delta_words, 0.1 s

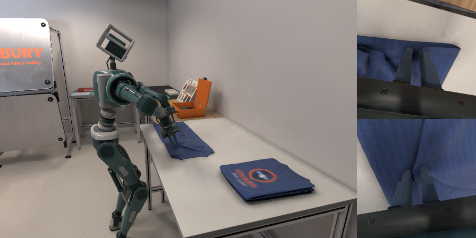R -27 546 1317, 34 93 11, 90 -36 26, 15. L -53 555 1823, 35 93 11, 89 -37 26, 14. Base. Camera 581, 0 28 96, 100 1 0

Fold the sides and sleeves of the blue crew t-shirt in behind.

R left 8 near 1 tipaway 0 L left 5 down 1 near 1 tipleft 1 B500500500
